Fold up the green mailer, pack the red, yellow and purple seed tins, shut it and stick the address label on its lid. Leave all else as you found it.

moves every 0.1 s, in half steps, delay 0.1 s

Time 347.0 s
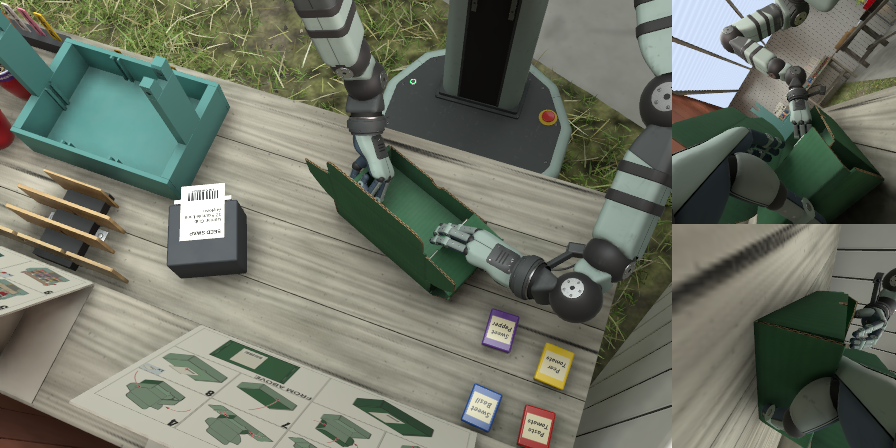C568 R482772370445568452570507429015t513524603i519551605m505553605r490540552e470667415 L524759339455584529568553450081t513509603i518412605m503412606r489412602e592707370

L493498505502502498500i500502501m500501500r500501500
L489496508503504496500t500500501i500505501m500504500r500505500
L486498512501508496500i500508500m500508499r500508500
L486500512499508496500i500510500m500510500r500510500
L488500512499508496500i500510500m500511500r500511500
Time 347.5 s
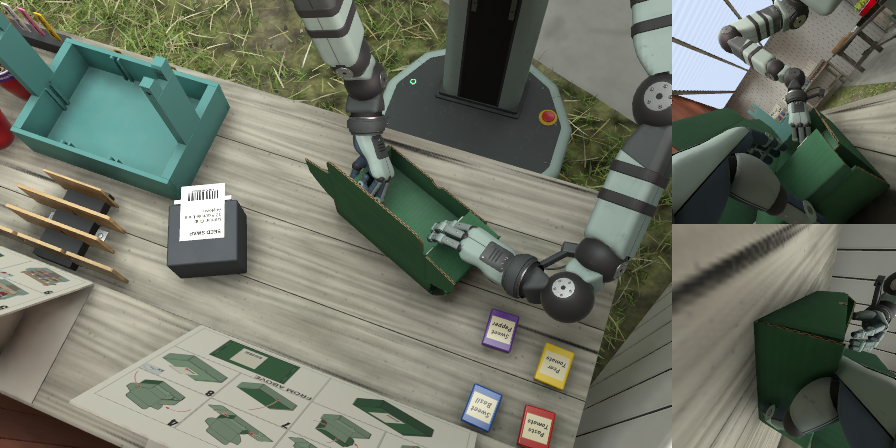C568 R482772370445568452570507429015t513524603i519551605m505553605r490540552e470667415 L523758341458585531567553448080t513509604i518418606m504415605r489416602e590706370

L488500510499510494500t499500500i500510500m500511500r500511500
L493502509499510494500i500505500m500510500r500509500
L495504507497508495500t499500500i500504500m500505500r500504500
L499504506495508495500t500498501i500499500m500499500r500504500
L499504504495506495500t500492503i500503500m500499500r500503500
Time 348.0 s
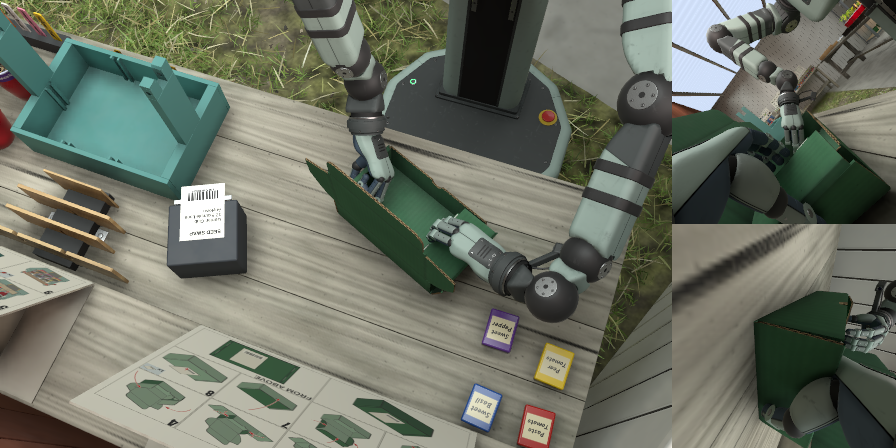C568 R482772370445568452570507429015t513524603i519551605m505553605r490540552e470667415 L521759343465588532565548441068t513511603i518430605m504430605r489430602e585706370

L499506504491504491500
L497508506488504488500t500492502i500504500m500502500r500502500
L497508506486504486500t500493502i500505500m500503500r500503500
L497508506486502484500m500504500r500503500
L495508505485500482500t500495501i500504499r500504500
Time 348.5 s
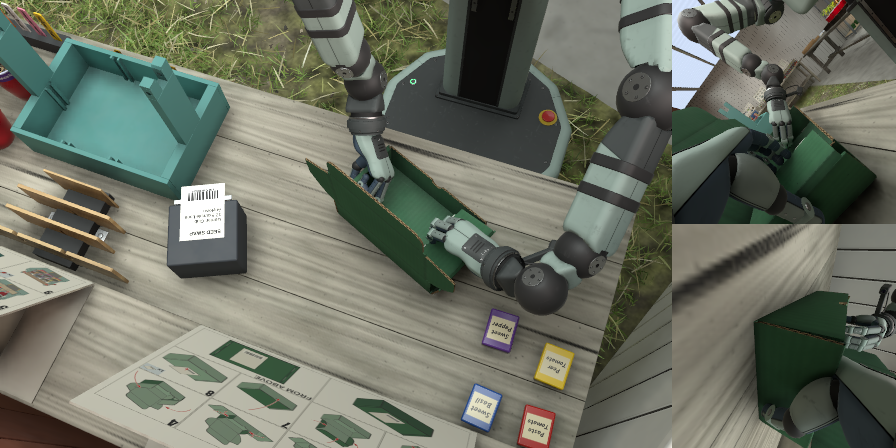C568 R482772370445568452570507429015t513524603i519551605m505553605r490540552e470667415 L521761343474593525566536434060t513504605i518433606m504430605r489434602e583701370

L495508505482500483500t500495501m500503500
L498504502487500490500t500495501i500503500
Lt500495500i500503500m500502499r500502500
Lt500495500m500502499
Lt499495500i500503500
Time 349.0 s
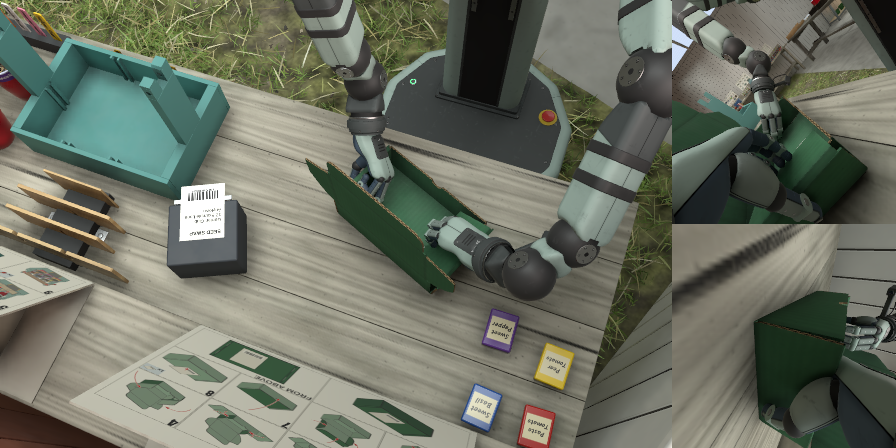C568 R482772370445568452570507429015t513524603i519551605m505553605r490540552e470667415 L521763343485598514570521431050t513499606i518437605m504435605r489438603e581692369

Li500503500m500502500r500501500
Lt499496500i500504499m500502500r500502500
Lt499494500i500504499m500503500
Lt499501498
Lt501490498
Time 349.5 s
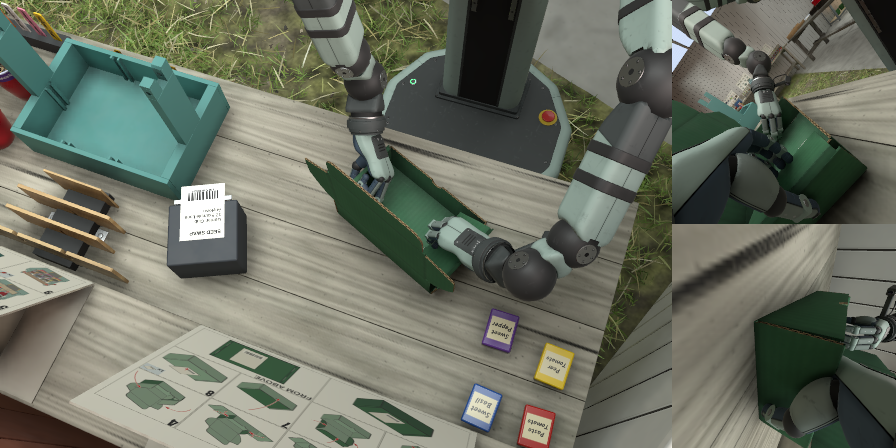C568 R482772370445568452570507429015t513524603i519551605m505553605r490540552e470667415 L521763343485598515570521431044t513496606i518441604m504438604r489441602e581692369

Lt501488497i500502500
Lt501484496
Lt502480495
Lt502481496
Lt501485499
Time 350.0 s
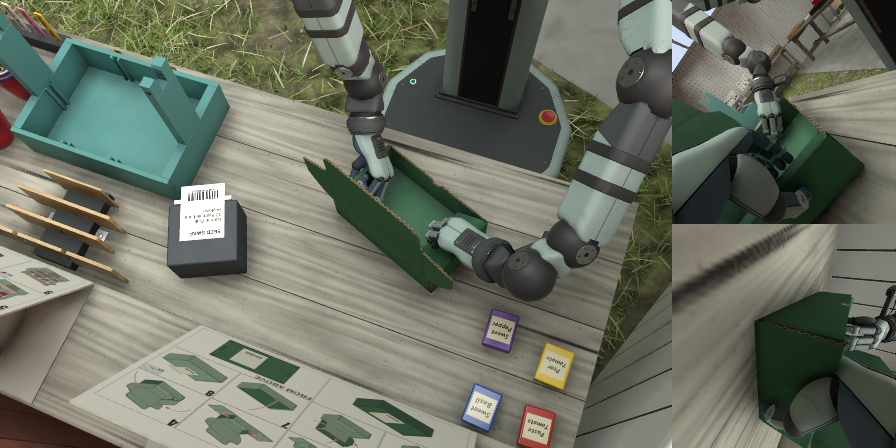C568 R482772370445568452570506429015t513524603i519551605m505553605r490540552e470667415 L521763343485598515570521431032t514484602i518441605m504439604r489441602e581692369

hold
hold
hold
hold
L495508507491500491500
L495514507483500479500
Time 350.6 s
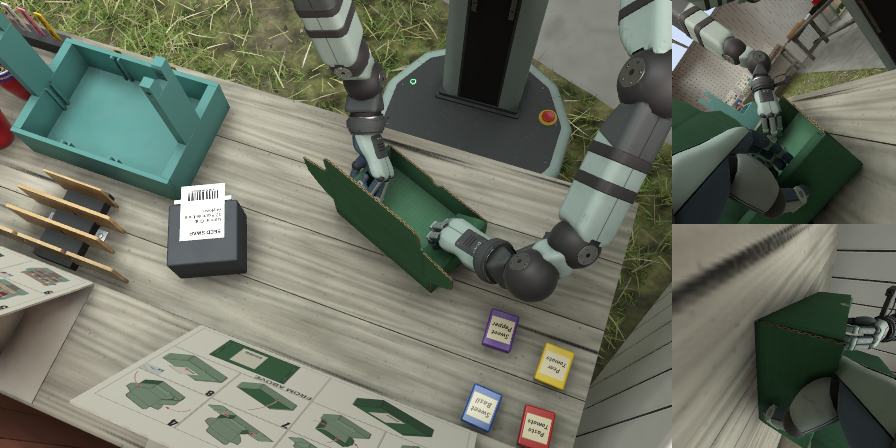C568 R482772370445568452570506429015t513524603i519551605m505553605r490540552e470667415 L522763342486598514570519431029t514482603i518441605m504439604r489441602e581692369

L495516507477502474500
L493518509475502474500
L493520509474500474500
L493524509474500474500
L493522509474500472500
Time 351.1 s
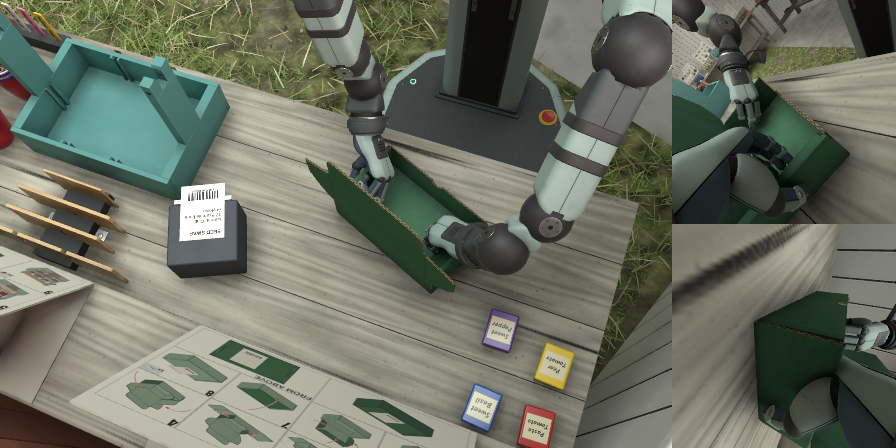C568 R482772370445568452570507429015t513524604i519551605m505553605r490540552e470667415 L522767342509599491571487431028t514481603i518442604m504439604r489441602e570679373

L495518509475502474500
L495512507486502484500
L497508506495500495500
L497506506t497511501
Lt496515501
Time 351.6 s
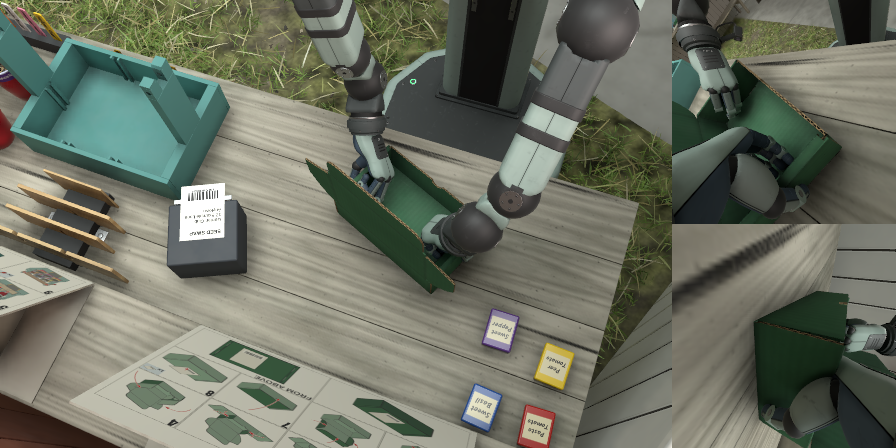C568 R482772370445568452570507429015t513524604i519551605m505553605r490540552e470667415 L522770342523595477568467434028t514481603i518442604m504439604r489441602e560673378

Lt499502501i500497501m500500501r500502500
L500502500t501498500m500503501r500506500
L502500498t501497500
Lm500505500r500506500
Lm500505500r500500499
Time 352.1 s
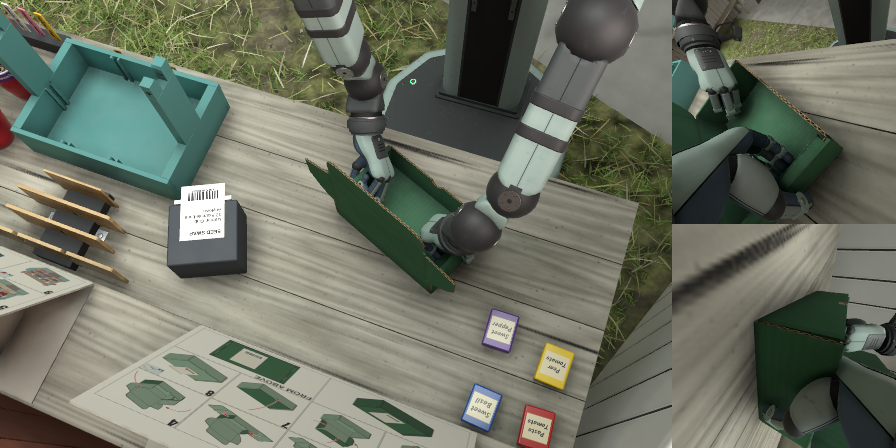C568 R482772370445568452570507429015t513524604i519551605m505553605r490540552e470667415 L522770342523595477568468434036t512489604i518440605m504441605r489444603e559673378

Lm500505500
Lm500503500
Lt501485499i500507499m500503499r500502500
Lt502472494i500514496m500506497r500503499
L502502500t503464489i499519494m500509495r501504499
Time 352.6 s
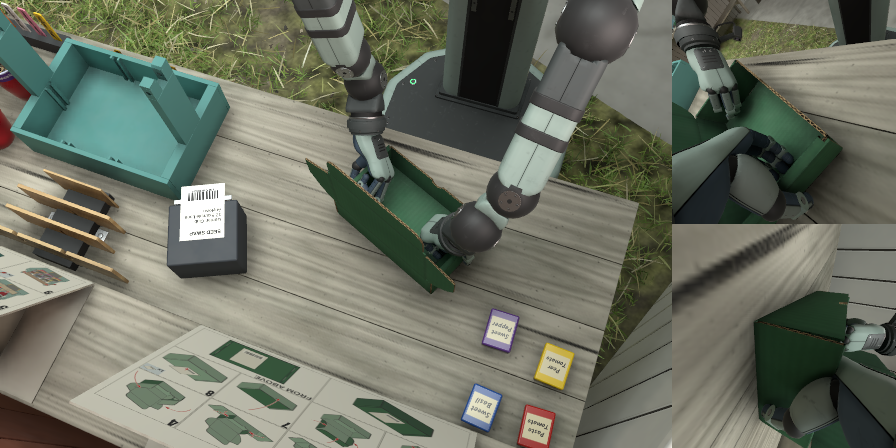C568 R482772370445568452570507429015t513524604i519551605m505553605r490540552e470667415 L522770342523595477568467434030t512486604i518443605m504445606r489445602e559673378

Lt503472491m500510495r501504499
L495502505t503474490i499513496m500509498
Lt503476491
Lt503475489m500505500r500502500
Lt504473488i500509497m500506499
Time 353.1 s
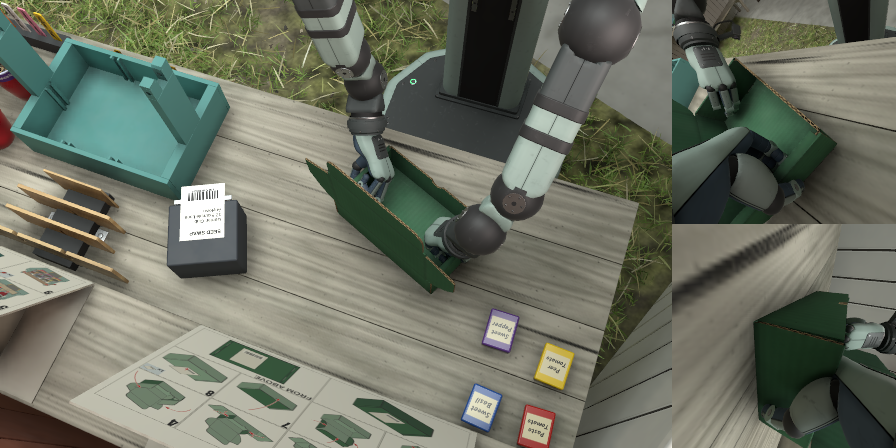C568 R482772370445568452570507429015t513524604i519551605m505553605r490540552e470667415 L523770341524594477568467434005t512474603i516457602m504456602r490450601e560673378

L495502505503502507500t503476491i501506498m500504499
L500498500505502521500t503479493i501504499
L503498496502502531500t502481494i501503499
L502500498495502534500t502484495i500503499e551498481
L500502498491502533500t501487496
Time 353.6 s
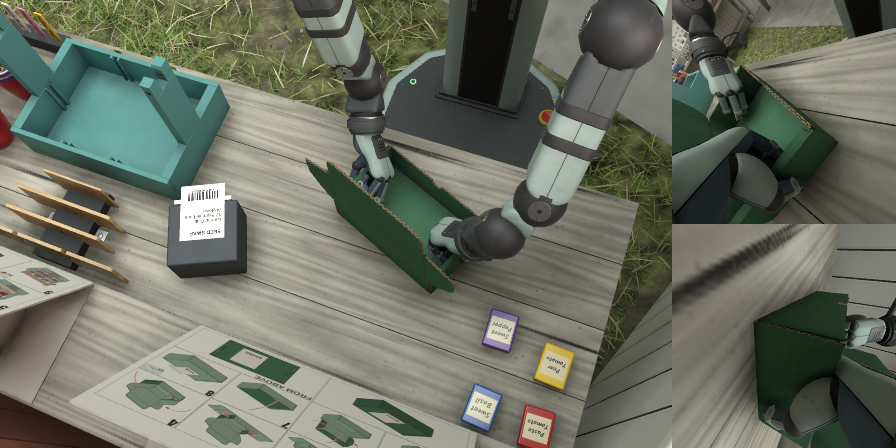C568 R482772370445568452570507429015t513524604i519551605m505553605r490540552e470667415 L523770341511597479571478433005t513473603i518456603m503455603r490451601e566673375

L498504498487502530500t501488496
L496504497486502528500t500489496
L497504495484502524500t500487496i499506499m501509497
L497506495482502524500
L497508495480502525500t501488497m501509496
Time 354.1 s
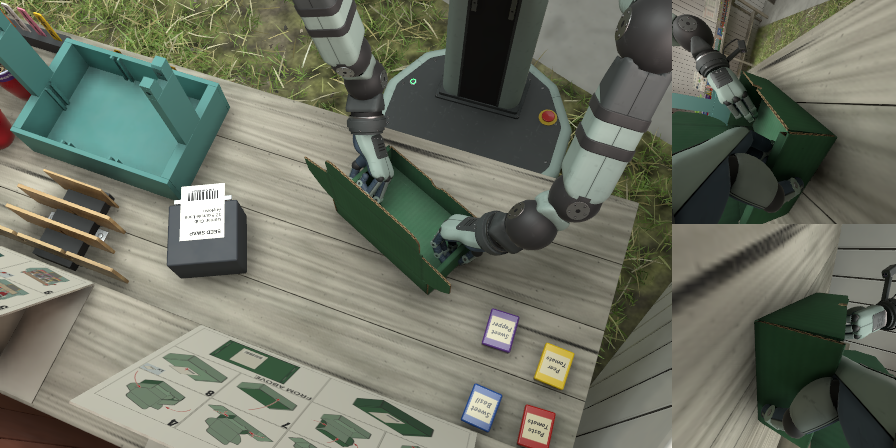C568 R482772370444568452570507428016t513523604i519551605m505553605r490540552e469667415 L522770340482593467573490433005t512472603i517455604m503455604r490451601e576671373

L497510495478502527500
L497512493478502527500i500505498m500509495
L497514493476500527500
L499516494476500525500
L501516494481500519500
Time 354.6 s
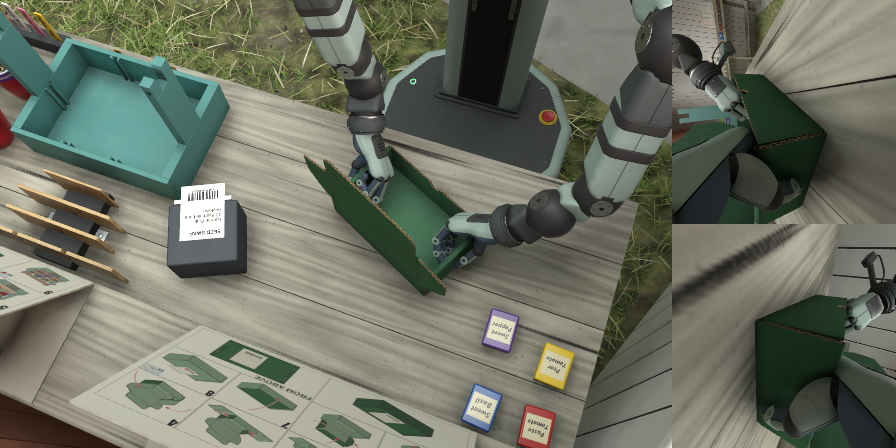C568 R482772370444568453569507428017t514522604i519551605m505553605r490540551e469667415 L521771339460577450574495433005t511473604i517456604m503456604r490451601e582674371

L501516494488498510500
L501516494493498505500
hold
hold
L499516496t502489497i500503499r500499501
L499518496t502491498i500502500m501508496
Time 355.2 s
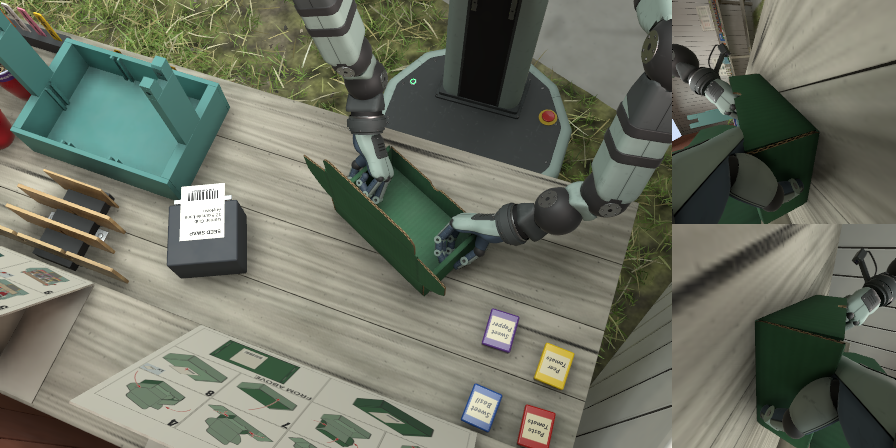C568 R481772370444568453569507428017t514522604i519551605m505553605r490540551e469667415 L521771339454570446574496433005t511473604i517456604m503456604r490451601e584678370

L497520495t503490497i500503498m501503499
Lt503491497i500503498
Lr500501500
Lt502492498i500503499
L498518498
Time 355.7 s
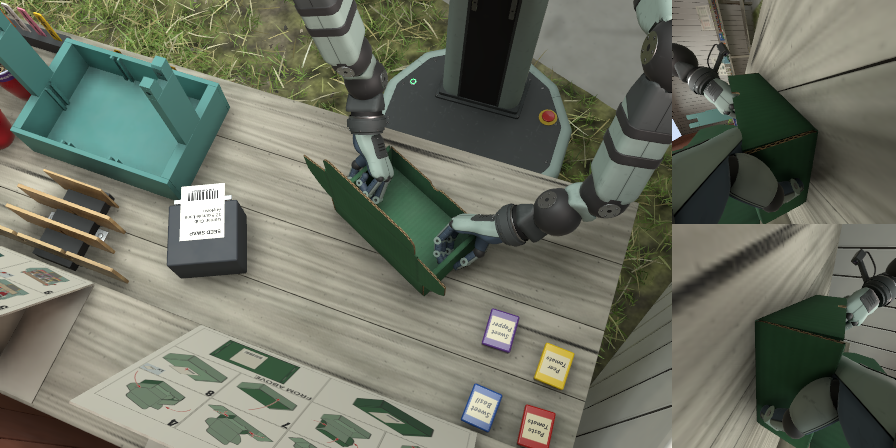C568 R482772370444568453569507428017t514522604i519551605m505553605r490540551e469667415 L521771339454570446574496433005t511473603i517455604m503455604r490450602e584678370

Lt502493498m500503499
hold
hold
L498520498i500502499
hold
L496520497
L496522497t502493499
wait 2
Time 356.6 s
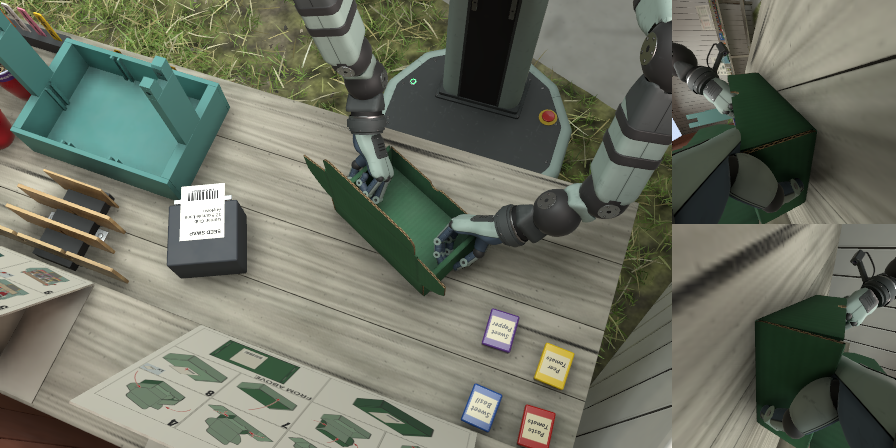C568 R482772370444568453569507428017t514522604i519551605m505553605r490540551e469667415 L521772339454570445574496433005t511473603i518455604m503455605r490451602e584679370

hold
Lt502495499i500502500m500502500
Lt501498500i500501500m500501500
Lt500501500i500499500m500499500
Lr500499500
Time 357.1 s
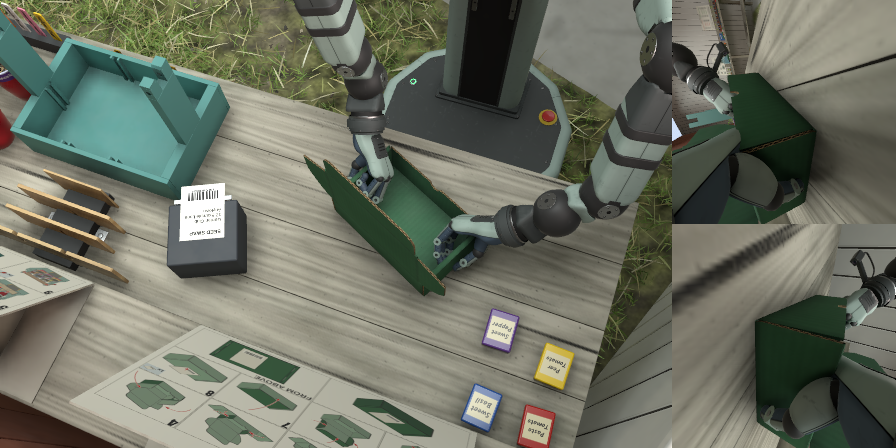C568 R482772370444568453569507428017t514522604i519551605m505553605r490540551e469667415 L521772339454570446574496433006t511473604i518455604m503454605r490451602e584679370

Lt500501500i500499500r500498500
Lt500501500i500499500m500499500
Lt500503500i500497500m500497500r500496500
Li500497500m500497500r500497500
Lt500503500m500497500
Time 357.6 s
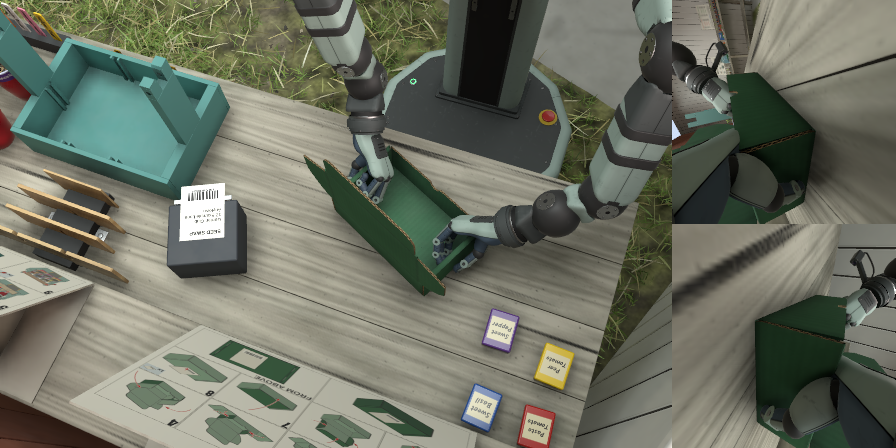C568 R482772370444568453569507428017t514522604i519551605m505553605r490540551e469667415 L520772339455571446574496433010t511475604i518453604m503453605r490449602e584679370

Lm500499500
hold
Lm500501500
L498516500t501500499
L498510500
L500504502
L500498502t500499500
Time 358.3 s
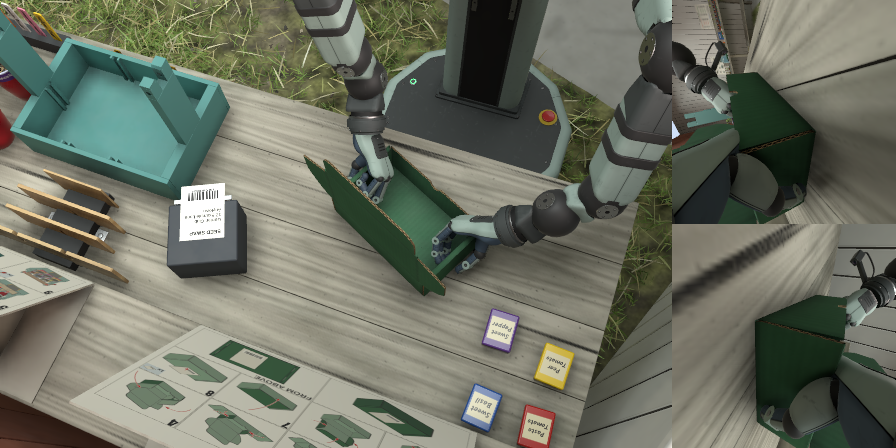C568 R482772370444568453569507428017t514522604i519551605m505553605r490540551e469667415 L521772339455571446574496433015t512478603i518450604m503450605r490447602e584679370

L498494502
L498494502
hold
L498498502
hold
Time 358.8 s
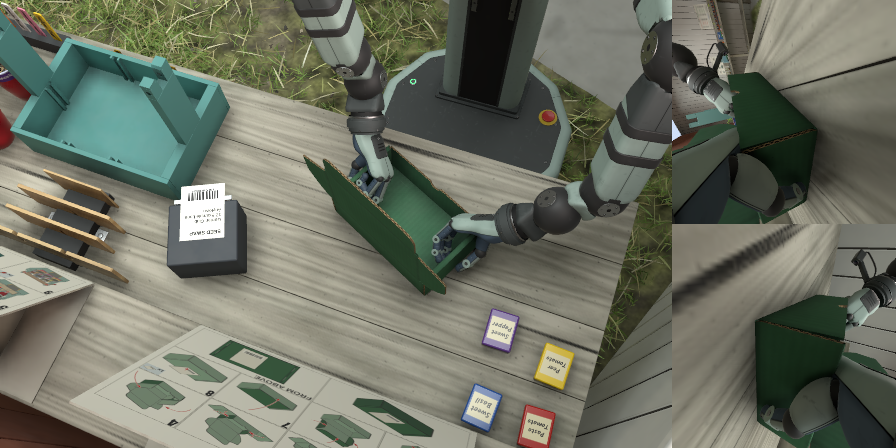C568 R482772370444568452569507428017t514523604i519551605m505553605r490540551e469667415 L521771339455570444574496433015t512478603i518450604m503451605r490447602e584677370

R500512502t499499501i501498500m500498500r501494504 Lt501502501i500498501m500501500r499501500
R497510504i501495500m500495500 Li500501501m500504500r499504500
R495506505i501495500
R491504509i500494500m500495500 L499500504i500504500m500504500r500505500
R491500509i500494500m500495500 L499500504i500505500m500499500r500505500
Rm500495500 Lr500505500
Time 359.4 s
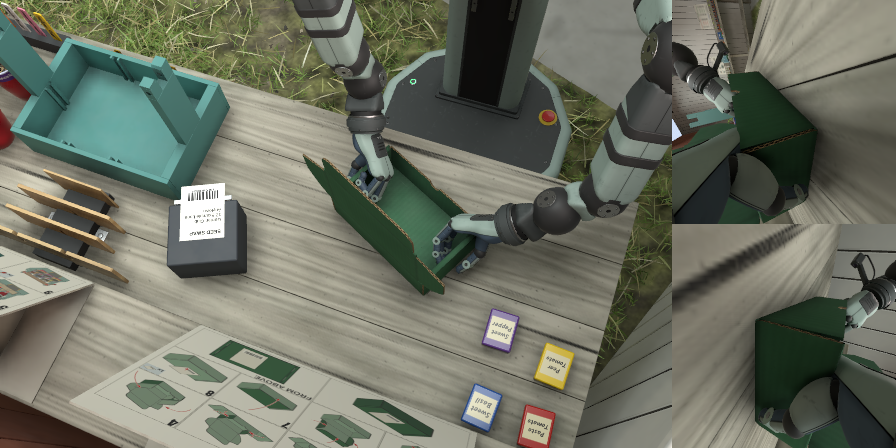C568 R481771370444567451570507429015t513519605i520546606m505548605r491537553e470666415 L520771339454570445574496433016t512480604i518451605m503453606r489451602e584677370

R493502505m500495500 Lt500498500i500501500m500502499r501500500
Rt500508499i499498499m500499499 Lt501493499i499502499m500504499r501502499
Rt501513497i498496498m500499498r500498500 Lt501488498i499505498m500505499r501503499
Rt501517496i498494497m500497497r500499499 Lt501487497i499507497m501505498r500503499
Rt501515496m500497498r500500498 Lt500492498i500507497m501506498r500504499
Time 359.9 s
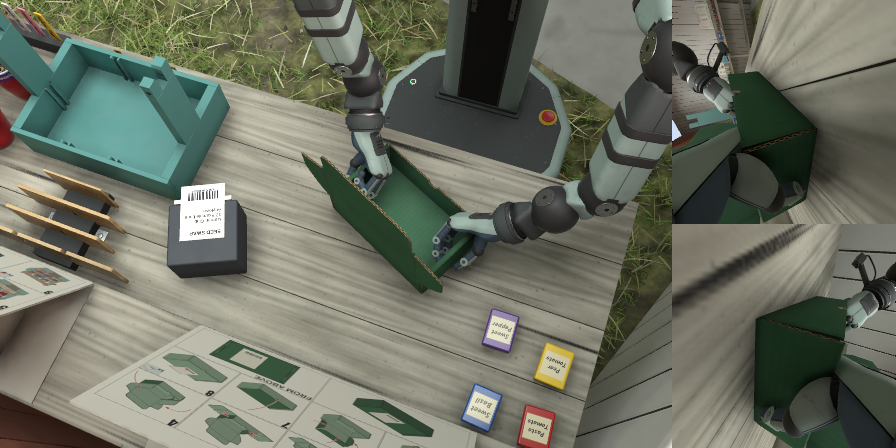C568 R481771371444566451570507429009t513521605i520542605m505543605r491536554e470666415 L520771339454570445574496433012t513477604i518453605m503452606r490452602e584677370

Rm500498499r500500498 Lt500493498i500508497m501507497
R498502502498498500500r500500498
R495502493498492500500r500500498 L506500499498492500500r501504498
R492502483498486502500t500513497r500500498 L510500501498484500500
R490502474498478502500r500500498 L514500502498476498500
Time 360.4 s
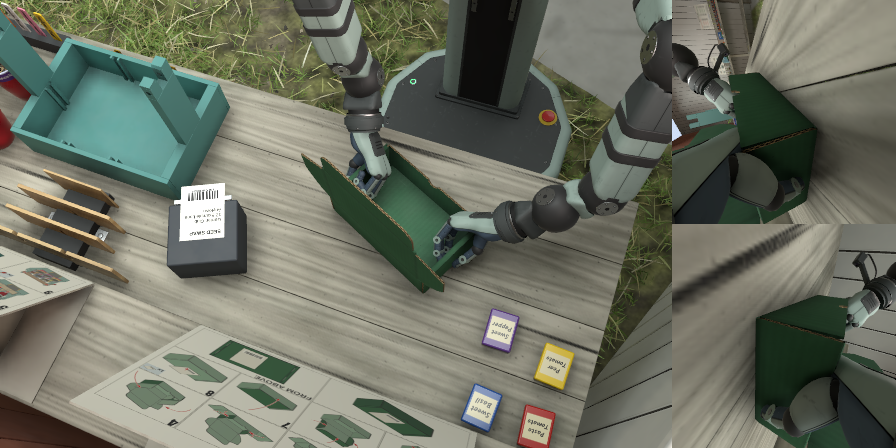C568 R480771370444567450571507430005t513523604i520541605m505541603r491538553e471666415 L520771340455570444575496434006t513472603i518455605m504454605r489453602e584677370

R489502466498472500500 L516498502500472498500
R488502460498468500500 L518500503500470500500
R488500458498468502500 L518500505498468500500
R490500458498468502500 L516500504498468498500
R491500462498470500500 L514500504498470498500
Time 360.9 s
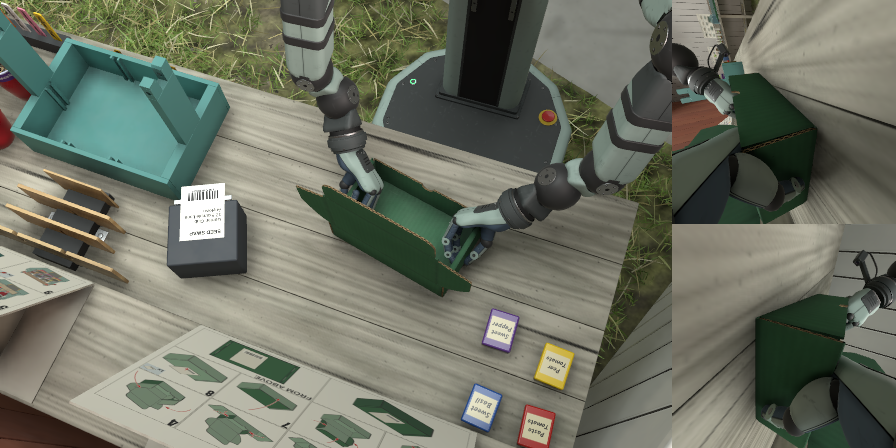C568 R478771360458566438586508449005t513524604i520542605m505542603r491539552e473668414 L525771340470570435589496455005t513473603i518455605m504454605r490454602e586673371

R492500469498476500500 L509500505500474500500e502496500
R493500477498480500500 L507498505500480500500e506502499
R496500489 Le500498500
R496500497t500512497m500498499 L504500501
hold
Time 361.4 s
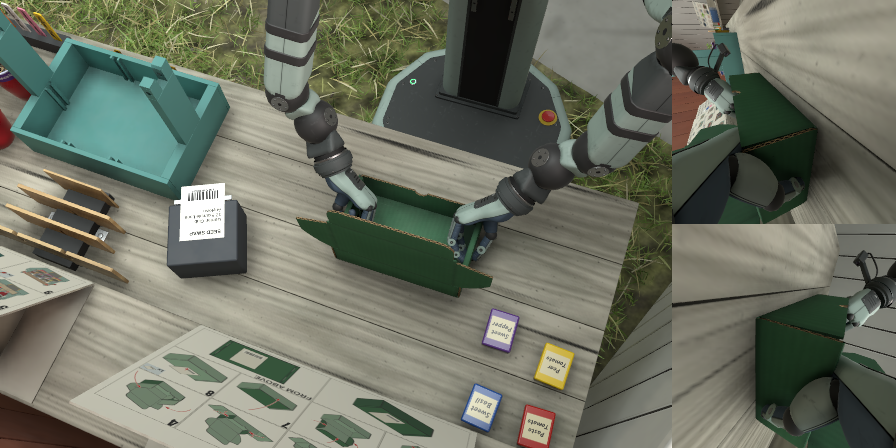C568 R478771352471567431594508467005t513524604i520542605m505542603r491539552e470672413 L527771341483570430596496473005t513472603i518455605m504454605r490454602e587671371

hold
Rt500509498i499496499 Lt500495499i499505498m500505498r500502499
R495500503t500503500i500499500m500499500r500500499 Lt500498499i500502499m500502499r500501500
Rt500499500i500501500m500501500r500500499 Lt500501500i500499500m500499500r500499500
Rr500500499
Rt500499500m500501500r500499500 L500500500t500501500m500499500r500499500
Ri500501500m500502500r500499500 Lt500502500i500500499
